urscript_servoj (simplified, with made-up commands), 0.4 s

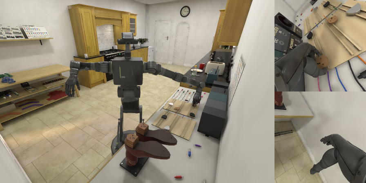R joints 98 108 -82 136 -98 71 -150, 297 -397 327, 0 0 -100, 100 1 0, 96, tips 15 -12 123, 21 106 124, 4 106 125, -13 107 122, -28 104 102. L joints 140 121 -131 15 110 -93 -130, -42 724 26, 2 -1 -100, -86 50 -2, 29, tips 15 -16 124, 15 -77 125, 6 -44 70, -10 -41 62, -22 -40 56. Torso joints 396. Base. Camera 1195 141 778, -90 -4 -44, -4 100 0
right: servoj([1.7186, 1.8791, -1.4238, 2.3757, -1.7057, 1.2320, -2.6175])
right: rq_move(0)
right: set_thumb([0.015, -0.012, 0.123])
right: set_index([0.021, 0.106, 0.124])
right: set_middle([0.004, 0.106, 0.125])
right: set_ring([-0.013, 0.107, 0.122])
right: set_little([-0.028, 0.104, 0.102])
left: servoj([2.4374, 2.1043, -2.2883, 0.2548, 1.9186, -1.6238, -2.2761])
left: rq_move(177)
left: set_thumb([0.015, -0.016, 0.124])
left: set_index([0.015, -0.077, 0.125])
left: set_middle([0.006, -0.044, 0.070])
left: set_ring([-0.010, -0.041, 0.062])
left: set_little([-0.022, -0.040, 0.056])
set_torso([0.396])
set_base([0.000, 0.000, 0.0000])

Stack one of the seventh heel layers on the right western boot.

right: servoj([1.7186, 1.8801, -1.4239, 2.3757, -1.7052, 1.2315, -2.6186])
left: servoj([2.2050, 2.2156, -2.1367, 0.6310, 1.9773, -1.5606, -2.0750])
left: rq_move(219)
left: set_thumb([0.015, -0.025, 0.123])
left: set_index([0.016, -0.067, 0.124])
left: set_middle([0.006, -0.044, 0.065])
left: set_ring([-0.011, -0.041, 0.058])
left: set_little([-0.021, -0.041, 0.053])
